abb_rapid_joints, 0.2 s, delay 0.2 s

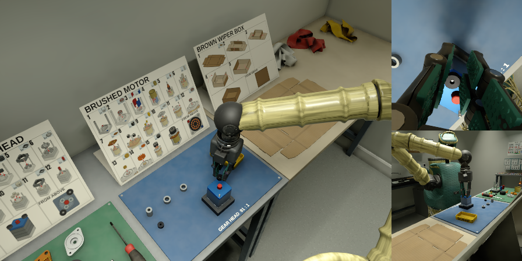R joints 148 41 48 122 -54 -72 113, 572 -155 112, 1 1 -100, -80 -60 -1, 18. Torso joints 448. Camera 113 147 890, 61 -28 -74, -40 -92 1
MoveAbsJ [148.1,40.7,47.6,122.4,-53.7,-72.0,113.0], vmax, fine, tool0;
g_MoveTo 18.5;
Set_torso [448.2];

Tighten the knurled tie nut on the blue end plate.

MoveAbsJ [156.8,34.9,37.3,124.1,-46.8,-64.9,159.8], vmax, fine, tool0;
g_MoveTo 12.9;
